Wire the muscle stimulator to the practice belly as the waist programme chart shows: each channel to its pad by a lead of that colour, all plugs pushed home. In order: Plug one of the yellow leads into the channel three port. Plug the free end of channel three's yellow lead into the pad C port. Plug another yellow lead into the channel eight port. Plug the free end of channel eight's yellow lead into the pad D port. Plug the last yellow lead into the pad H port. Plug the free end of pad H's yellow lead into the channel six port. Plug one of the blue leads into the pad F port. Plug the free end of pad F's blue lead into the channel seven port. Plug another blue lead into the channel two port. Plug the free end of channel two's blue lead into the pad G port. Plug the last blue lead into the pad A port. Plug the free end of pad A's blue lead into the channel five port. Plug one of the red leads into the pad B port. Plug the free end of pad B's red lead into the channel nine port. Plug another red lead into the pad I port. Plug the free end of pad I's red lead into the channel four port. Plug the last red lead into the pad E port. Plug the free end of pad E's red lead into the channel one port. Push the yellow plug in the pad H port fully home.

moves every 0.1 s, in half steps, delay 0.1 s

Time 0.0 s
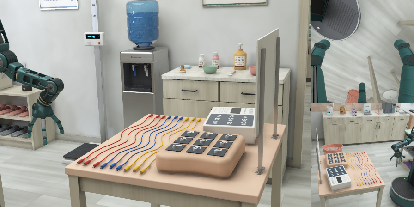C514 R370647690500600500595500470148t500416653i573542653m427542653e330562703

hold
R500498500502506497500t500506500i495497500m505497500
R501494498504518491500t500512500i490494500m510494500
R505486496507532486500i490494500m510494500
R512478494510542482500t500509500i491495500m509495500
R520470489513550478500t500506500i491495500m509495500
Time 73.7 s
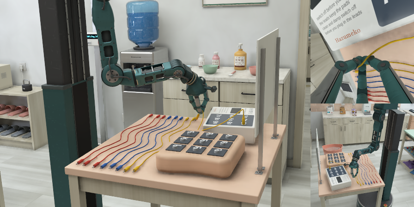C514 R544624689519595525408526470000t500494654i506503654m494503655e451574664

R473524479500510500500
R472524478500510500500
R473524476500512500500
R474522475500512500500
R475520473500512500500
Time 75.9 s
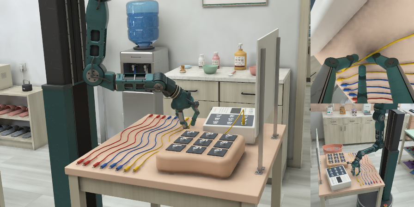C514 R531633675524595521404526490020t500482653i516509653m484509653e435573664

R500452500
R500450500499502502500
R500466500
R500488500500500500500
hold
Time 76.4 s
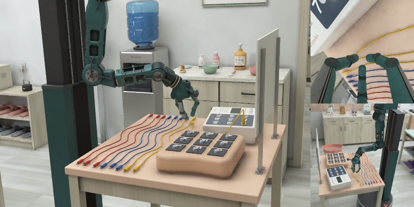C514 R531623675523595520404526491020t500482653i516509653m484509653e434573664

hold
R503502502500490500500
R508502506501478498500
R512502508503466495500
R513504509505456493500
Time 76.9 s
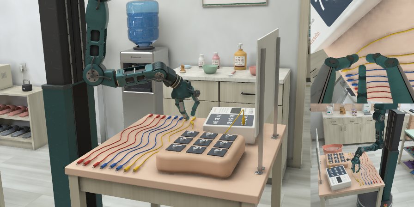C514 R532623676522595523406527481020t500482653i516509653m484509653e437574665

R512506511508448488500
R513508509511442484500
R512510508513440478500
R510510507515440474500
R507510507517444473500
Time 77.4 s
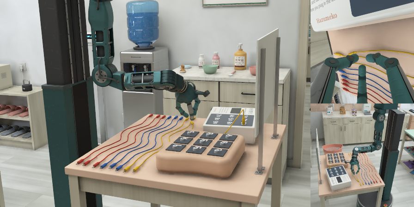C514 R534625679519589542431542442020t500482653i516509653m484509653e450574663

R505508506518446471500
R504506505516452470500
R504504501514460473500
R504504501511468481500
R503502499509474487500
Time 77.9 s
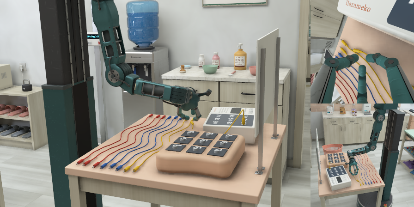C514 R536627681518577562473564428020t500482653i516509653m484509653e464573657

R503500499505486493500
hold
hold
hold
hold
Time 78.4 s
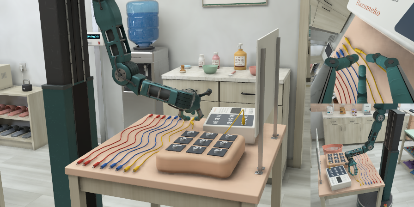C514 R536627681516574565482567428020t500482653i516509653m484509653e467572655

R505512518
R512524535
R513534538
R509536528
R506532516
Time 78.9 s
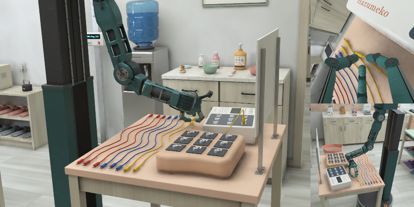C514 R538632687515574565482567428020t500482653i516509653m484509653e471571656

R503524507
R502514501
R501508503
R503508514
R505506525
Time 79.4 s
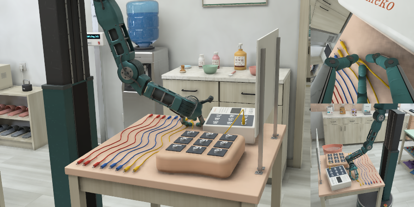C514 R539636689516574565482567428019t500482653i515509652m485509652e473571656

R506506533i502501501
R506506533i503502501
R508504527m497502502
R510504521i504502502m496502502
R514504512i505503502
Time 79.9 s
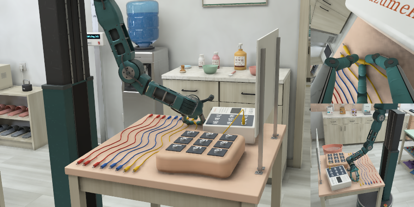C514 R541637696516574565482567428017t500482653i514508651m486508651e474571658

R515504506m495503502
R509502504i505503502
R502500501
R494490498i504502502m496502502
R492478494497498501500i504502502m496502502
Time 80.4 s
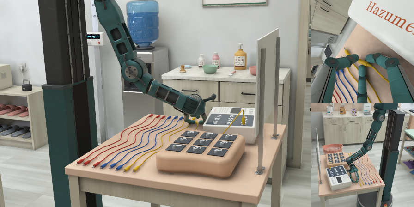C514 R543636697516574565482567428021t500482653i517510652m483510652e475570658

R494470488490496500500i500500501m500500501
R495468479483492503500i498499499m502499499
R494470467484492506500i497498499m503498499
R494472457488496504500
R491478453494498501500
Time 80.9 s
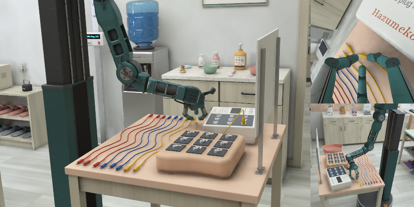C514 R541629691511581558484559420022t500482653i517510653m483510653e470572658

R490482454
R493488471
hold
R500500500
hold
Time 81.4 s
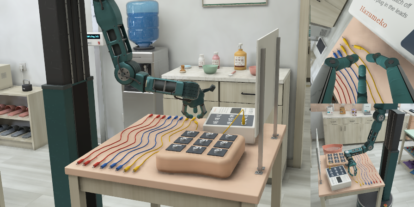C514 R539625683511582557485558420021t500482653i516509653m484509653e470572657

R502504504
R505514528508498498500
R510526553519498496500
R511538558522498496500
R510544548519498496500
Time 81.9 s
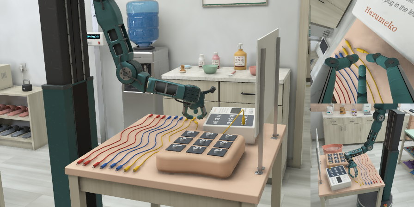C514 R540629691511576564486565425021t500482653i516509653m484509653e474570657

R507538529512500496500
R503526509507500497500
R497516501506500499500
R494508498
R490506500503500499500
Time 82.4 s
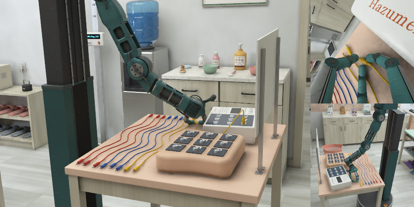C514 R542636696512570571489572431019t500482653i516509652m485509652e483567655

R486506503504500501500
R487504501504500501500m498501500
R492504502504500501500
R498504503502498501500i502501501m497502501
R503504507501496503500
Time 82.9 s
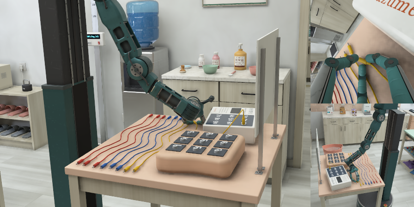C514 R540636696513567573489575434018t500482653i515509652m485508652e483567655

R504508508
R504512505i503502501m497502502
Rm496502502
R501512503t500501500i502501501m499501502
hold
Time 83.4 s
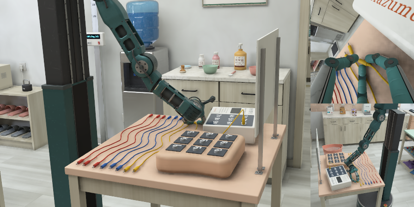C514 R541636697511566574490575435018t500482653i514508652m485509651e488565654

R501514503t500502500i500500501m500500501
Rt500503499i499499500m501499500
R499514504t500507498i495497498m505497498
R498516503t500509496i491495496m509495496
Rt500506497i494496497m506497497
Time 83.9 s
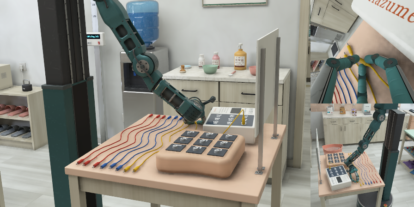C514 R541637697512566574490575435008t500489651i511507650m489506650e490564653

R498514503497498501500t500505497i492495496m508495496
R498516503i491495496
Rm508495496
R498514503t500501500
R498508503t500501500
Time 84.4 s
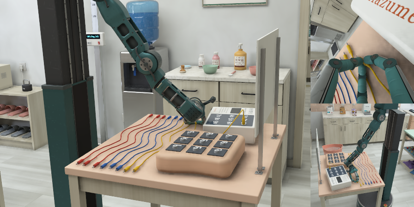C514 R541637697511566574490575435004t500493648i511506650m490506650e492562653

R498500503
R498490503i491495496m509495496
R498478503
R496466502t500501500
R496464499
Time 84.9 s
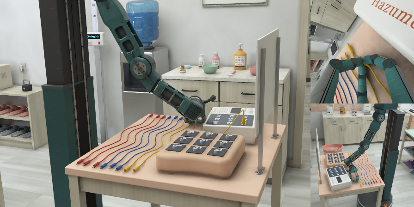C514 R541634697511567573490574433004t500494648i511506651m489506651e481568656

R497478501
R500492500
hold
hold
hold
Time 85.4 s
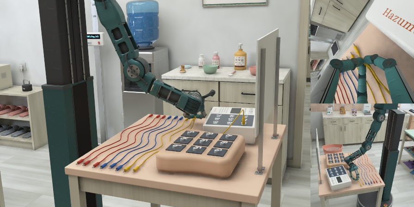C514 R541630697511567573490574434003t500495648i511506651m489506651e479569656

hold
R500514500
R500530500
R503532499
R501526498
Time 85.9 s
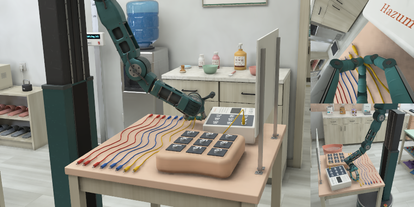C514 R540634697511567574490574434003t500495648i511506651m489506651e483567655

R500514500t500497501i494497497m506497497
Rt500491503i501500500m499500500
Rt500487504i505503501m495503501
Ri506503501m495503501
R500502500i505503502m495503502
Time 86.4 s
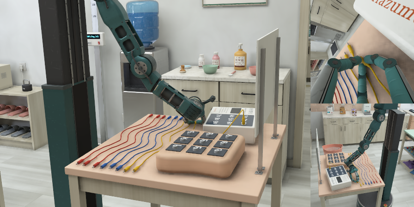C514 R541636697511567573490574434014t500485651i513508651m487508652e486566655

R500500500i502501501m497502501
R500492500i502501501
R500484500
R500486500
hold
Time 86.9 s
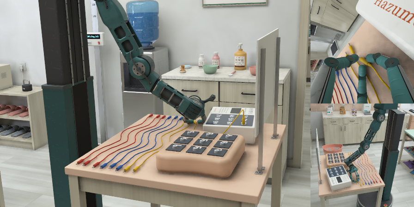C514 R541634697511567573490574434021t500481652i517510652m483510653e483567655

Rm501500500
R500500500
hold
R497498498
R486490488498500503500
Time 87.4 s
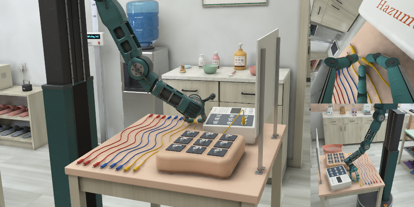C514 R541634697511567573490574434021t500481652i517510652m484509653e482568655

R474480477494500505500
R476470464484506506500
R486466456475512505500
R501468464474514502500
R511474474478510500500
